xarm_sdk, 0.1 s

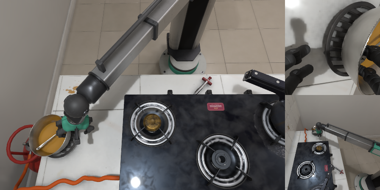R 864 -654 58, 10 -37 -92, 24 -89 38, 66, tips 18 -41 142, 18 41 143, -18 41 143, -18 -41 143. Camera 1014 -342 785, -39 -4 -92, -1 100 -4
arm.set_servo_cartesian([863.7, -653.6, 58.1, 157.4, -0.3, 14.9])
arm.set_gripper_position(447)
arm.move_thumb(18.3, -41.2, 142.4)
arm.move_index(18.4, 41.1, 142.7)
arm.move_middle(-18.4, 40.8, 142.8)
arm.move_ring(-18.4, -40.9, 142.6)

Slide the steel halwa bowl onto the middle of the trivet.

arm.set_servo_cartesian([863.5, -653.2, 58.2, 157.5, -0.3, 14.9])
arm.set_gripper_position(444)
arm.move_thumb(18.3, -40.5, 142.8)
arm.move_index(18.4, 40.7, 142.6)
arm.move_middle(-18.4, 40.6, 142.7)
arm.move_ring(-18.4, -40.2, 142.5)
